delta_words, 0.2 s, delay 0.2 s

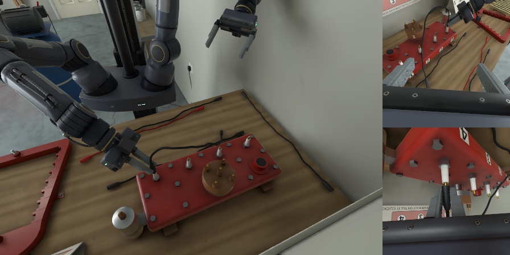R -122 487 268, 74 63 -24, 31 0 95, 13. L 107 299 595, -47 52 -71, -85 -3 53, 110. Base. Camera 628, -1 76 65, 100 1 0

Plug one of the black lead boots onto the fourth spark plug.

R left 2 down 25 away 3 tipaway 1 ccw 1 tipleft 1 close 12 L left 1 tipaway 0 B500500500
